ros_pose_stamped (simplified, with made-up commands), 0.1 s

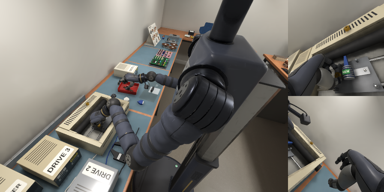R 503 -229 179, 56 10 -82, 77 31 56, 32, tips 15 14 124, 15 79 125, 6 43 74, -10 41 66, -21 39 59. L 522 60 62, 0 0 -100, -94 -35 0, 5, tips 15 -31 125, 20 -58 125, 7 -44 69, -10 -41 63, -22 -41 56. Base. Camera 130 491 764, 21 -74 -63, -93 -35 10
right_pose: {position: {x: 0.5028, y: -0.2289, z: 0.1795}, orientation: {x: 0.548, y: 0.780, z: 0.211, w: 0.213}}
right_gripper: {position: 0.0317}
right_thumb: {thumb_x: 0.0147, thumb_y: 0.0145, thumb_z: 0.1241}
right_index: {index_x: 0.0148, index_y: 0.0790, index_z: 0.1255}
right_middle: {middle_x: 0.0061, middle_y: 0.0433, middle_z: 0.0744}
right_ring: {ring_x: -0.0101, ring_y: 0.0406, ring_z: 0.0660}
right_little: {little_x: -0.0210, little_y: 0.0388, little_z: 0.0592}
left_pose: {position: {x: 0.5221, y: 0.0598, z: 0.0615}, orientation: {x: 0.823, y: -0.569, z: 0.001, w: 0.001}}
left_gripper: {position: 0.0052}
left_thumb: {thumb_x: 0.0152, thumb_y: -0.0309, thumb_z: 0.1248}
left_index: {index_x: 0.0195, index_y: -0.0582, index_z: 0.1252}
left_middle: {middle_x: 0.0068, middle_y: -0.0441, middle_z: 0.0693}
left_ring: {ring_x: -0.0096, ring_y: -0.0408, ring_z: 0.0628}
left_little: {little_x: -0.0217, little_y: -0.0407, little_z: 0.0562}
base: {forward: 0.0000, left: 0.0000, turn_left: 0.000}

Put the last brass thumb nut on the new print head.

right_pose: {position: {x: 0.5029, y: -0.2287, z: 0.1796}, orientation: {x: 0.548, y: 0.780, z: 0.211, w: 0.213}}
right_gripper: {position: 0.0320}
right_thumb: {thumb_x: 0.0147, thumb_y: 0.0146, thumb_z: 0.1241}
right_middle: {middle_x: 0.0061, middle_y: 0.0432, middle_z: 0.0738}
right_ring: {ring_x: -0.0102, ring_y: 0.0403, ring_z: 0.0659}
right_little: {little_x: -0.0210, little_y: 0.0389, little_z: 0.0588}
left_pose: {position: {x: 0.5224, y: 0.0610, z: 0.0614}, orientation: {x: 0.822, y: -0.569, z: 0.001, w: 0.000}}
left_gripper: {position: 0.0000}
left_thumb: {thumb_x: 0.0122, thumb_y: -0.0509, thumb_z: 0.1198}
left_index: {index_x: 0.0209, index_y: -0.0426, index_z: 0.1191}
left_middle: {middle_x: 0.0068, middle_y: -0.0441, middle_z: 0.0686}
left_ring: {ring_x: -0.0097, ring_y: -0.0408, ring_z: 0.0630}
left_little: {little_x: -0.0214, little_y: -0.0407, little_z: 0.0558}
